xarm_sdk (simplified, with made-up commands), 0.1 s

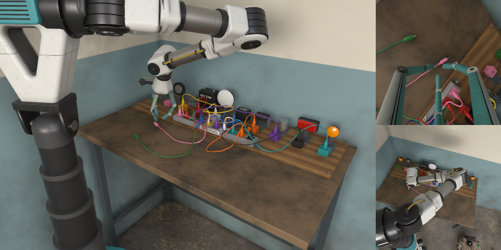R 466 -191 62, 22 19 -96, 92 -36 14, 27, tips 0 -19 200, 17 10 200, -17 10 199. Base. Camera -655 -488 608, 88 13 -46, 14 -99 -1
arm.set_servo_cartesian([466.1, -191.3, 61.7, 171.7, -14.9, 71.0])
arm.set_gripper_position(130)
arm.move_thumb(0.0, -19.4, 199.6)
arm.move_index(17.3, 9.8, 199.5)
arm.move_middle(-17.3, 10.3, 199.5)
base.move(0.0, 0.0, 0.0)

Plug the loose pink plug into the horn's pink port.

arm.set_servo_cartesian([466.0, -191.1, 59.4, 171.6, -15.1, 71.0])
arm.move_thumb(0.0, -19.9, 199.6)
arm.move_index(17.2, 9.8, 199.6)
arm.move_middle(-17.3, 10.1, 199.6)
base.move(0.1, -0.1, 0.0)
